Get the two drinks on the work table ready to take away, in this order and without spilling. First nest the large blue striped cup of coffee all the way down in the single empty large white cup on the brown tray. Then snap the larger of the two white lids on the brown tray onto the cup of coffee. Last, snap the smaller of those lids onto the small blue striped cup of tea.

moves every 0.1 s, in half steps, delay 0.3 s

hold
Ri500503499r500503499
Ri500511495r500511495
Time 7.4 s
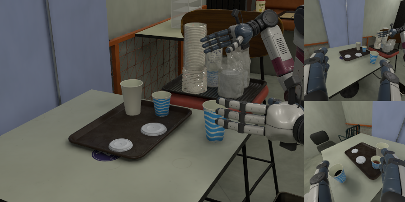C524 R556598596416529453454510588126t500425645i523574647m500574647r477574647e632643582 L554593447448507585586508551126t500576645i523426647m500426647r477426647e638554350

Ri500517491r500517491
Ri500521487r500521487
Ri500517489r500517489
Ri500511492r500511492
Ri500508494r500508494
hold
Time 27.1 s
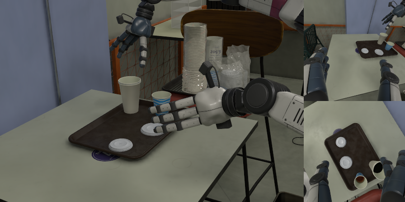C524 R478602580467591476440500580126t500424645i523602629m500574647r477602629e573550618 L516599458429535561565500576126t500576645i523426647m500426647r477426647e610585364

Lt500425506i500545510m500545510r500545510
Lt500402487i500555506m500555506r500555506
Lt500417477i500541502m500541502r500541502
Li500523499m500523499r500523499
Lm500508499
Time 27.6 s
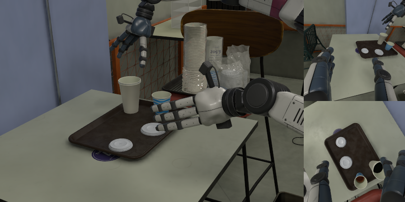C524 R478602580467591476440500580126t500424645i523602629m500574647r477602629e573550618 L516599458429535561565500576082t500546655i523446654m500446654r477446654e610585364

Lt500489493i500505497m500516497r500505497
Lt500500498i500508487m500523486r500508487
Lt500513501i500508469m500523468r500508469
Lt500519500i500500458m500515456r500500458
Lt500517501i500492466m500514462r500492466
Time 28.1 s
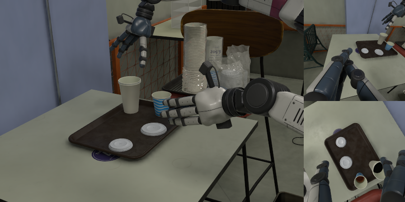C524 R478602580467591476440500580126t500424645i523602629m500574647r477602629e573550618 L516599458429535561565500576000t500479643i523487656m500469658r477487656e610585364

Lt500513501i500491482m500512473r500491482
Lt500508500i500496494r500496494
Lt500505500i500498498m500500496r500498498
R500502500 L500502500t500502500m500501496
R500512500 L498512501t500501500m500502496e493482494
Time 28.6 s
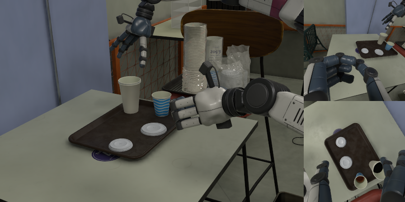C524 R478602580467591476440500580126t500424645i523602629m500574647r477602629e573550618 L516599458429535561565500576000t500497645i523491610m500487615r477491610e610585364

R497532499501500497500e494526500 L498532501499500498500t500500501i500499500r500499500e486470486
R496550500e490542502 L497550499501500497500e478478483
R496562500501500497500e492554506 L497562499501500497500e475498482
R498562501e493560509 L497562499t500499501m500501499e474512485
R500550500e495560509 L500550500499500498500e475518487
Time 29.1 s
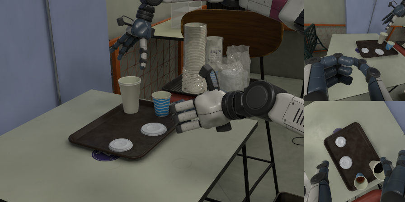C524 R478605580468592476440500580126t500424645i523602629m500574647r477602629e573553618 L516602459429535561565500576000t500501644i523489608m500488609r477489608e609582363

R500544500e498560510 L500542500e477520486
R502538499e497560508 L500538500e477520486
R502534499e498562510 L500534500e477518486
R503524501498500501500e499564509 L503524501499500503500e475510487
R503510501499500503500e501558508 L503508503500502504500e478494488
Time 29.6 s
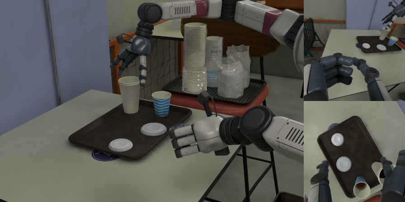C524 R478620580469592477440500580126t500424645i523602629m500574647r477602629e571568620 L515616458430536561565498576000t500500645i523489608m500489608r477489608e602586359

R501496502499500503500 L503496501e487482495
R502492499 Le497484499
R502496499
hold
hold
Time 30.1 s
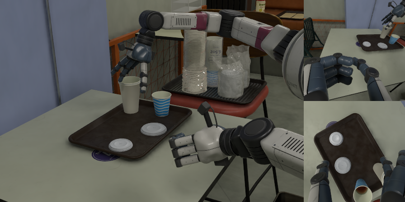C524 R478625580467591476441500580126t500424645i523602629m500574647r477602629e571582622 L515621458430535562566500575000t500500645i523489608m500489608r477489608e597587355

R500502500504486498500t500504500m500497500 L491506519497496499500
R503500497508472499500t500512500m500488500 L482508540496492495500
R502504495516454496500m500488500 L468520563494488492500
R503504492521438493500t500510499m500489499 L459526580494486490500
R503502492523430493500t500508499m500489499 L455526594491484489500
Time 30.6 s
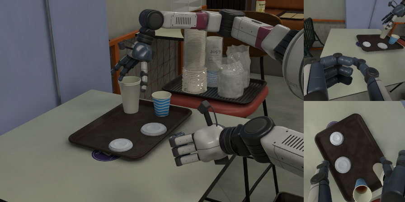C524 R478624580468592476438499578126t500425645i523602629m500573647r477602629e571581622 L515621460429536561565500576000t500500645i523489608m500489608r477489608e595586357

R505502491523426493500t500507500m500488500 L452526600490482487500
R505502491524424495500t500506500m500487500e463482474 L453528602490482487500e416500621
R505502491524424495500t500506499m500487496 L458530602491482489500
R505504491526426494500t500507500m500488492 L471536603492488492500
R505504491524426495500t500508499m500487485 L483542605496492495500
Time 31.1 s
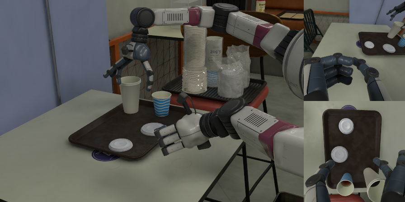C524 R480624578485597480406493534096t500440645i523602629m500554646r477602629e563575617 L504627480426546549555499583000t500500645i523489608m500489608r477489608e573585378

R507506491522426495500t500509500m500495493 L494546602
R508506492516424498500t500510497m500496493 L501548601e478546600
R510508494508422499500t500510493 L505548602
R510508494501422502500t500510490 L505548597
R511512495494422502500t500509488m500499498 L504542578
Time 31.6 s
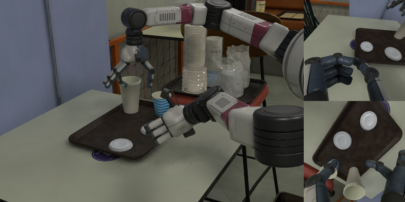C524 R482625576498600496406497466067t500449645i523602629m500534634r477602629e556571610 L497637506426554540547500588000t500500645i523489608m500489608r477489608e559590408

R512514497494422502500t500505493 L502538558
R513514499494422502500t500502495 L502532536
R513514499494422502500t500501497 L501530523
R511516500494422502500t500501501m500498499 L501530513
R511520500494420502500t500502503i500496503m500494499r500496503 L499532509e508540508
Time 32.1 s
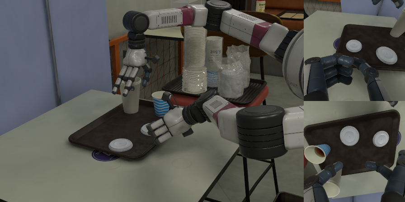C524 R484628575499600496451496413050t500464633i523602629m500532631r477602629e557572612 L498648528425553540547500588000t500500645i523489608m500489608r477489608e557599429

R511524500494420500500t500501499i500501500m500501500r500501500 L500532506e512552502
R513530501492422497500t500500499m500502501 L501532502e512544502
R512532504494422496500t500500498 L500530500e509534501
R512534504494422496500t500500499 L502528499e509530501
R512536502494422496500t500500499 L500518500e506522500
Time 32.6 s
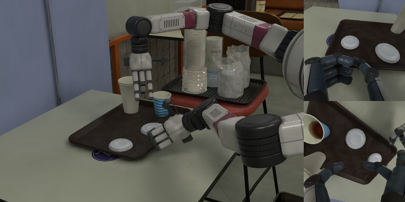C524 R488633575502600491520491403045t500466632i523600631m500529630r477600631e559575614 L498657532426554540547500588000t500500645i523489608m500489608r477489608e559608434

R509538501494424496500
R507554501497442497500 Lt500501500
R505566502497464499500
R503562501 Lt500502501
R500548500500496500500
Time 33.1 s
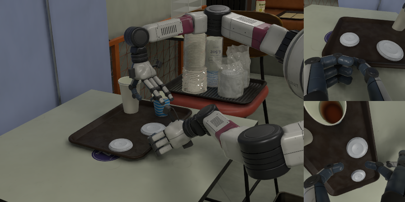C524 R491642575513599491578484439048t500466630i523602629m500532631r477602629e556577612 L498660533425553540547500588000t500499645i523489608m500489608r477489608e561614434

R498526501 Lt500503502
hold
Lt500504502
hold
hold
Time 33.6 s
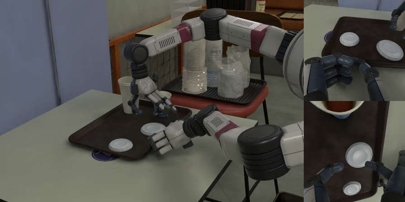C524 R492655576515599492587483453048t500466629i523602629m500532631r477602629e554580611 L498661533425553540547500588000t500498644i523489608m500489608r477489608e560614434

Lt500504503
hold
Lt500505503
hold
hold
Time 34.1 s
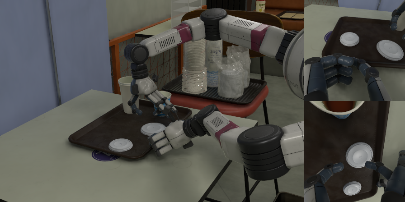C524 R492655576515599492587483453048t500466629i523602629m500532631r477602629e554580611 L498661533425553540547500588000t500499644i523489608m500489608r477489608e560614434

R497520499
R497538499 Lt500506503
R498548501499502498500
R500546500
R500536500
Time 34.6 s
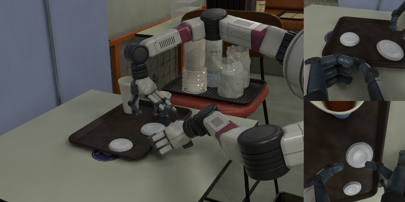C524 R492656576515599492587483453048t500466629i523602629m500532631r477602629e554580611 L498660532425553540547500588000t500499644i523489608m500489608r477489608e560614434

R500524500
R498512501 Lt500506504
Lt500507504
hold
hold
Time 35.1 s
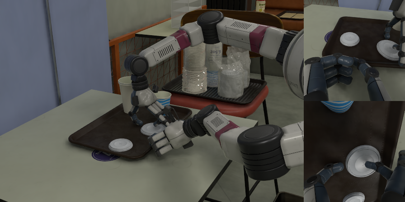C524 R492666576516598492586482452048t500466629i523602629m500532631r477602629e552583610 L498660532425553540547500588000t500499645i523489608m500489608r477489608e560614434

R506502498t500499501
R510502494
R512502493
R510504494 Lt500507503
R505504491
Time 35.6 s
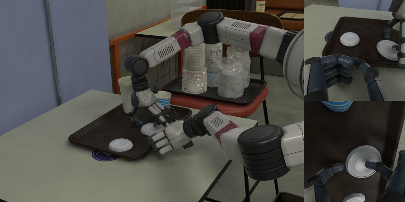C524 R492666575515598492586483452048t500466629i523602629m500532631r477602629e552583610 L498660532425553540547500588000t500499645i523489608m500489608r477489608e560614433

R499504487
R498504484
R496504484
R496504484t500503500 Lt500508503
R497504486
